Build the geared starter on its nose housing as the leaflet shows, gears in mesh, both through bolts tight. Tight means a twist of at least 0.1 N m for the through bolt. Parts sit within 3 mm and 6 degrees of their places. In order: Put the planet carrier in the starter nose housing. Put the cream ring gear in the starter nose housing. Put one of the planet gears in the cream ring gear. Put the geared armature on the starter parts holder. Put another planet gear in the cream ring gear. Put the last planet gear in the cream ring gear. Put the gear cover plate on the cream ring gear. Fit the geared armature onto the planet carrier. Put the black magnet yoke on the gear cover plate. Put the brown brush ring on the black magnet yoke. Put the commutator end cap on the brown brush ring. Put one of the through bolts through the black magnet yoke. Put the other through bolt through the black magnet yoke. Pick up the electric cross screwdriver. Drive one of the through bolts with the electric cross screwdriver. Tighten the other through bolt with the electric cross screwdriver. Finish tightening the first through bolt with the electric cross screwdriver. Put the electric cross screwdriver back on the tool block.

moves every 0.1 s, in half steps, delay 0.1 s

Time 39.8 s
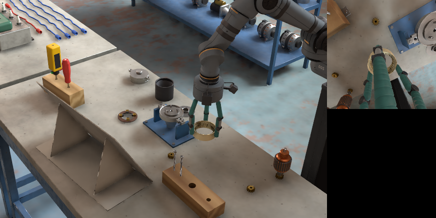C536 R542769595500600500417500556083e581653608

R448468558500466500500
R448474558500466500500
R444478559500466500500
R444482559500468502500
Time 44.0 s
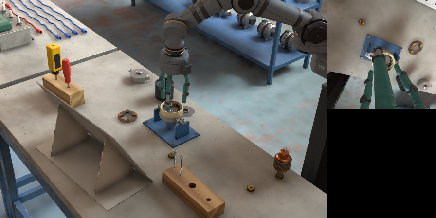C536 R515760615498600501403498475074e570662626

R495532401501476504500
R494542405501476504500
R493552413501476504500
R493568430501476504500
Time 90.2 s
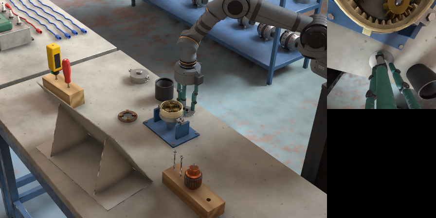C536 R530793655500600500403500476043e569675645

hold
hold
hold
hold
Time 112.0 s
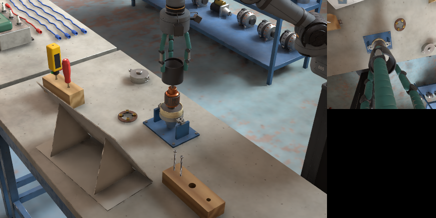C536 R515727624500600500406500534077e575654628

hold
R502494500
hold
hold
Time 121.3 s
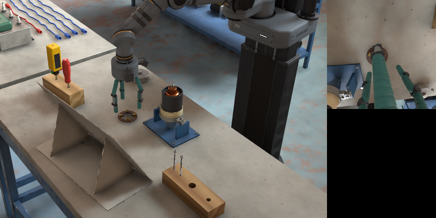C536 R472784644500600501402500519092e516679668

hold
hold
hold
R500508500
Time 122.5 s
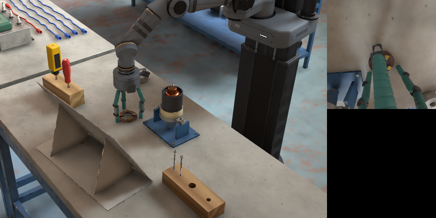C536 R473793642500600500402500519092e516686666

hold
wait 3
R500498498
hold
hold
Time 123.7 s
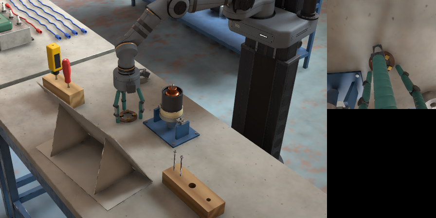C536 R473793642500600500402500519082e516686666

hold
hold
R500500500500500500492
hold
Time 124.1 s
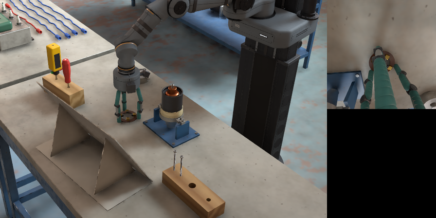C536 R473793642500600500402500519077e516686666

R500488500
R500466500498504500500
R502438500500506500500
R504416499500506500500
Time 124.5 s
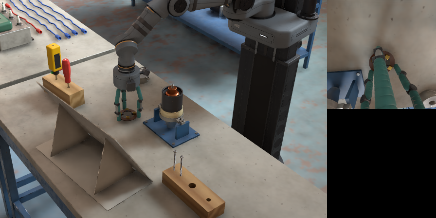C536 R473788642499600499402499521076e517680667

R508406498501506498500
R512402497501506498500
R521404493501508498500
R534408486501508498500
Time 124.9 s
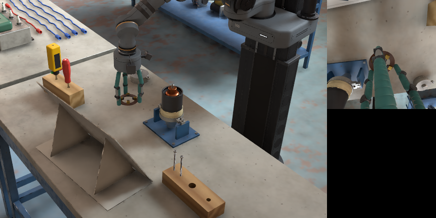C536 R475768641499600499403499526076e522665668

R546412479502506500500e551442490
R558420476502506500500
R568430473501508498500
R571438471501508498500
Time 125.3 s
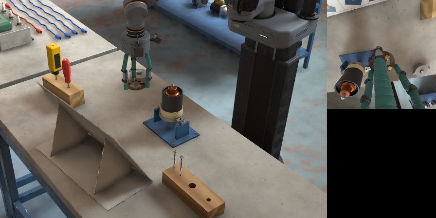C536 R486749637499600499405499531076e534651666

R574446468501506498500
R580452466501506498500
R584464463500508500500
R582480466500508500500
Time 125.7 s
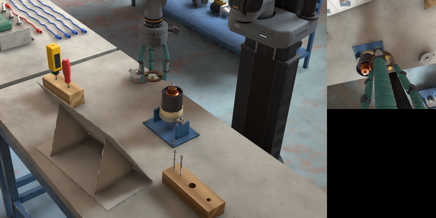C536 R502738629499600499407500536076e548642664

R569496471501506498500
R545514481501506498500
R520520491
R507510496500502498500
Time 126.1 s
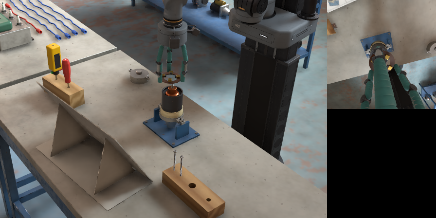C536 R515738624500600500409500541076e555640661

hold
hold
R500500500
R500506502
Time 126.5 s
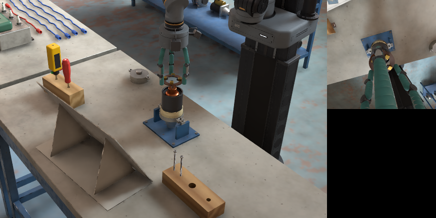C536 R516739624500600500409500541076e555641661

R502516501500502502500
R502524501
R502528501
R500530500
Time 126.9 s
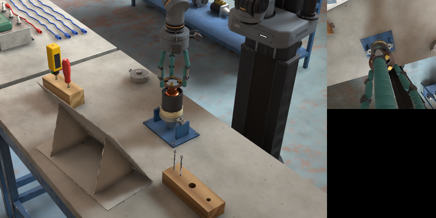C536 R516742624500600500409500542076e555641660

R500532500
R502528500
R502522500
R500514500
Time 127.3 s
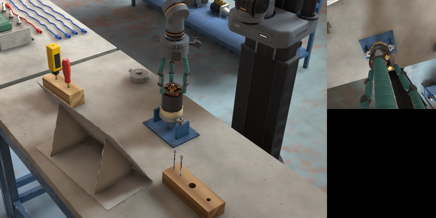C536 R516750624500600500409500542076e553644658

hold
hold
R500504502500500500512
hold
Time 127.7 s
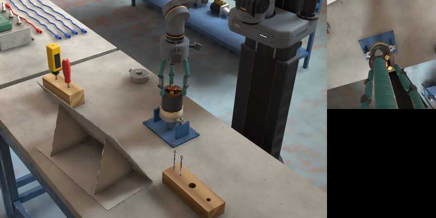C536 R516750624499600500409499542076e553644658

hold
hold
R500498500
R500488500
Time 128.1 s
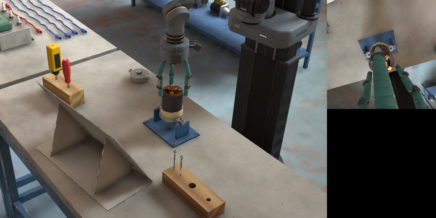C536 R516751624499600500409499542089e553644658

R500478500
R498474500
R500474500
R500484498
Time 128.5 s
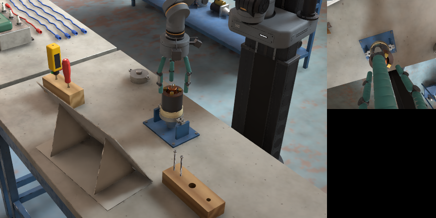C536 R516746624499600500409499542089e554642659

R500494498
hold
hold
R498482509500500500460
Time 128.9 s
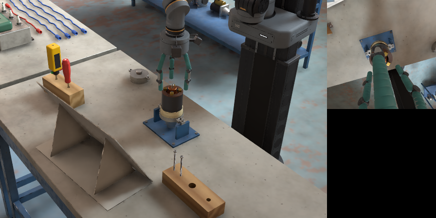C536 R516745624499600500409499542089e554642660

R492466525500500500460
R480476554500500500460
R468498580500500498460
R462514591500500498467
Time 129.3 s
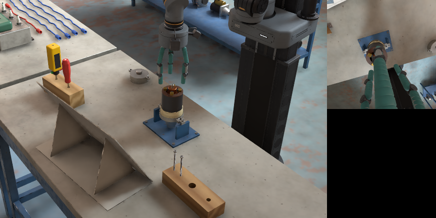C536 R513740632499600500409499542069e553638667

R463522593
R465528593
R467530592e472504538
R467530592
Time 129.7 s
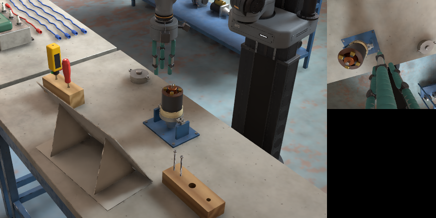C536 R505746653500600499409500542040e547637676

R466532590
R466534588
R464536591
R466536588
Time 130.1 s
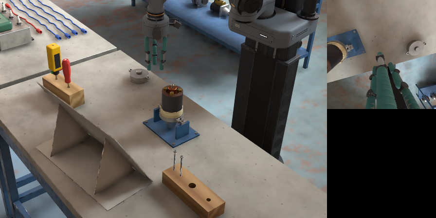C536 R497753673500600499409500542040e538639686

R466536588
R466538588
R465540587
R467542586
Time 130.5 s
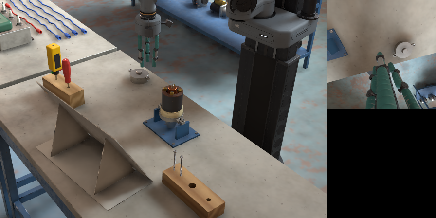C536 R491760690500600499409500542040e530642695

R467544586
R470546579
R473548568
R482544545
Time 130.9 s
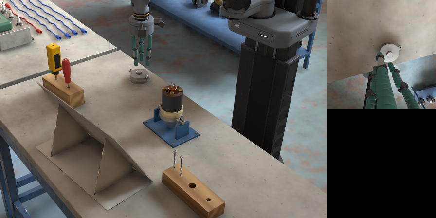C536 R483771710500600499409501542040e517652709

R491536523
R498520507
hold
hold
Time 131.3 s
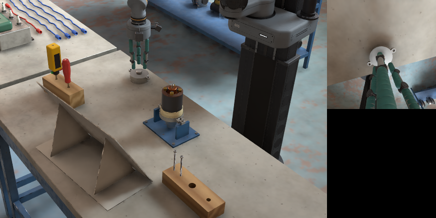C536 R481778715500600500409500542040e514655712

R500500500
R500502500
R500508500
R502516501
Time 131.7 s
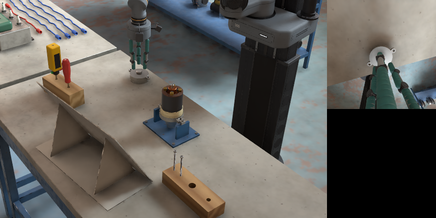C536 R481778715500600500409500542040e514656712

R500524502
R500526500
R500526500
R500520500
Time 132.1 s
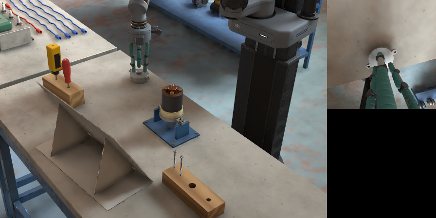C536 R481783715500600500409500542040e512660712

hold
R498502500
hold
R500500500
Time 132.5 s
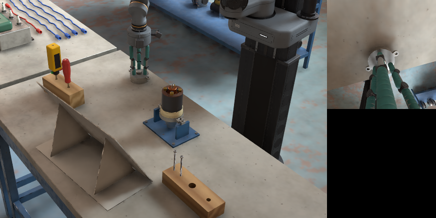C536 R481785715500600500409500542040e511661712

R500500500500500500479
hold
hold
hold
hold
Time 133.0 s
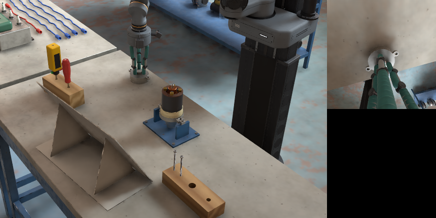C536 R481785715500600500409500542026e511661712

hold
R500498500
R500484500500500500490
R501470498
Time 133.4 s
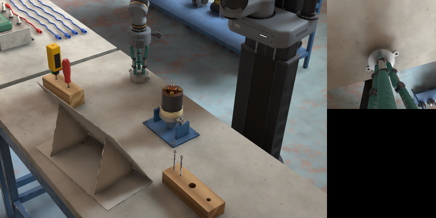C536 R481785715500600500409500542025e511661712

R505472488500502500500
R510476475500504500500
R517462453500506500500
R526444430500506500500
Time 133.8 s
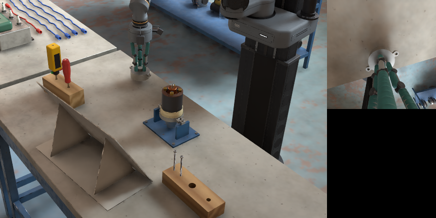C536 R483777709499600500411500545025e516654708

R534436418500506500500
R535438415500506498500
R533440414500506498500
R531442414500506498500
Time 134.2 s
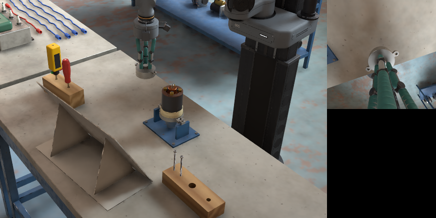C536 R490764691499600500413499549025e528644695

R533442414500506498500
R533442414500506500500
R535444413500506500500
R534444412500506500500
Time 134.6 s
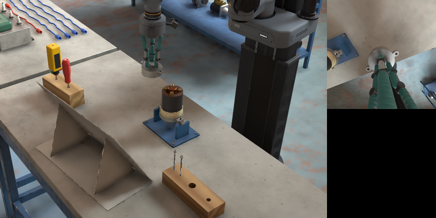C536 R498751672499600500415499553025e540637685

R532444412500506500500
R532446412498506499500
R532448412498506499500
R534448410498506500500
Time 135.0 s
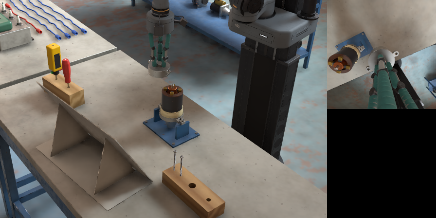C536 R505739652500600500418500557025e550634676

R534450410500506500500
R534454410500506500500
R534462410
R531474416498504500500
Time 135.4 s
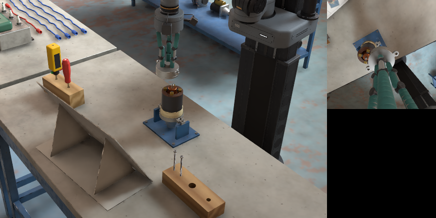C536 R512730635499600500420499560025e555635670

R521500443498506500500
R510522473498506500500
R502520491e503510489
hold
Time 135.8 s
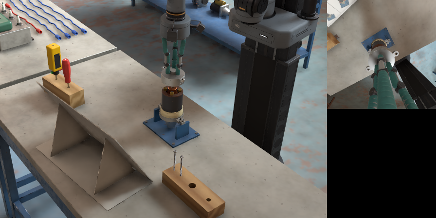C536 R516731624500600500423500563025e557638663

hold
hold
R500510502
R500522500500502500500
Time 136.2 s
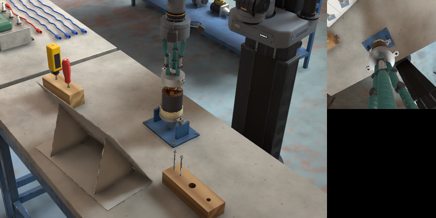C536 R516732624499600499423500563025e558638662

R500528500
R500530500
R500530500
R500528502
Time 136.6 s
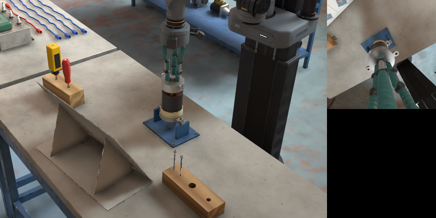C536 R516738624499600500423500564025e557640661

R500524500
R500518500
R500510500
hold
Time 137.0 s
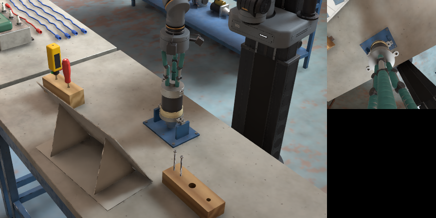C536 R516743624499600499423500564025e555642660

hold
R500502500500500500511
hold
hold
hold
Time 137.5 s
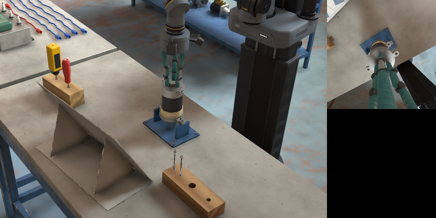C536 R516743624499600500423500564033e555642660

hold
hold
R500490500
R500472500
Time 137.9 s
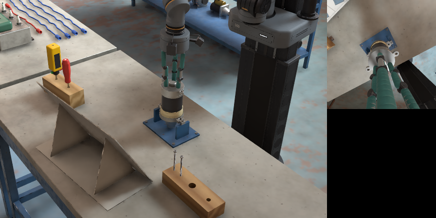C536 R516742624499600499423500564036e556641660

R500468500
R500484502
hold
hold
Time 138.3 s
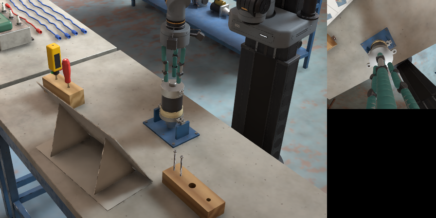C536 R516738624499600499423500564036e556640661

hold
R500486484497490503485
R501478463491478504500
R502488434487474507500
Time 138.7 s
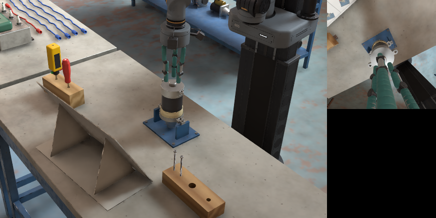C536 R516736620498600496418500558029e557639661

R501506409488476509500
R502520397488476509500
R501524395488474509500
R500526399488474509500
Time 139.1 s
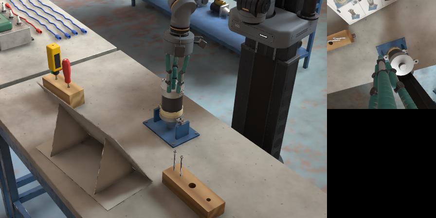C536 R517739600493599487409499541021e557646652

R500526399486474512500
R500528397486476512500
R502530397487476513500
R500532399487476513500
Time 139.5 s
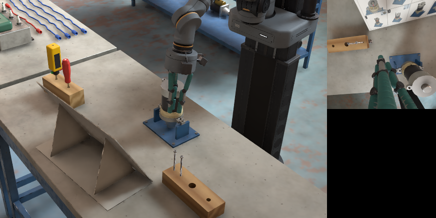C536 R517744580489597479404495526021e557654644

R500532399487476513500
R499536403487476513500
R499536410487476515500
R497534435487476515500
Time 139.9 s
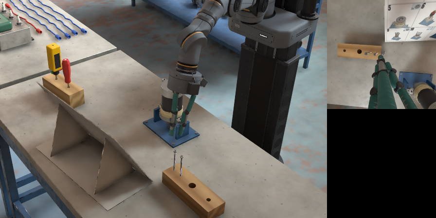C536 R518753557484593468401486507021e557675633

R498528459489478515500
R497516480492488510500
hold
hold
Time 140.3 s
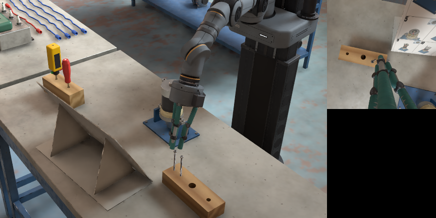C536 R518757552481591462402479497021e558677632

R498498500500500500500
hold
hold
R500510500
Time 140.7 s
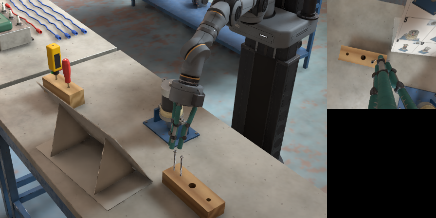C536 R518756552481590462402479497021e558677632

R502518500
R502524500
R500526500
R499526502500498500500
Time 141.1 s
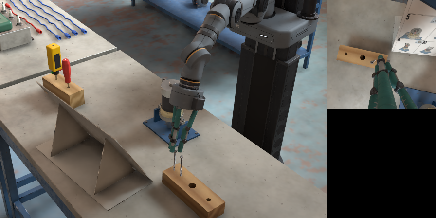C536 R518761552481591462402479497021e558679631

R498520500
R500512500
hold
hold
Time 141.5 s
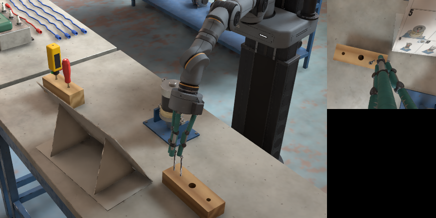C536 R518764552482590462402479497021e557681631

hold
R500500500500500500479
hold
hold
hold
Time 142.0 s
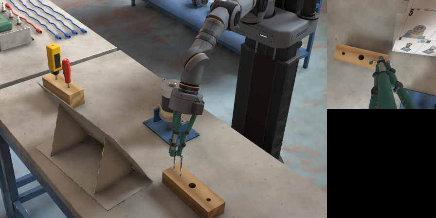C536 R518764552482590462402479497012e557681631

hold
hold
R500496500
R500474500
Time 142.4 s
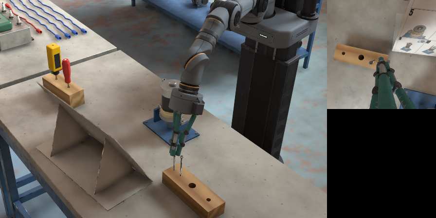C536 R518764552482590462402479497010e557681631

R499448502
R500422508
R499410521500498500500
R495416547500496500500
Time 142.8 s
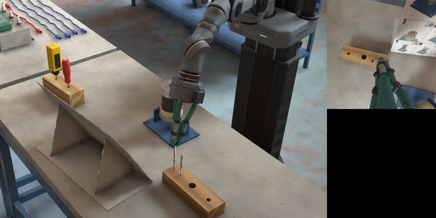C536 R518749554481590461402478496009e558669634

R491426572501494498500e504404552
R492436584501492498500e504410559
R492440588502492500500
R491444591504492499500
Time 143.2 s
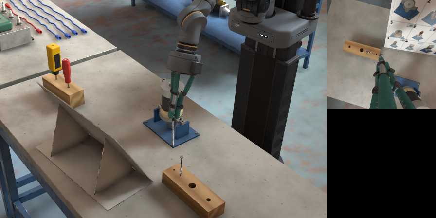C536 R516734571483590459403478491009e559648647

R489446591504492499500
R489448589501494498500
R487446592501494498500
R490448593502492500500
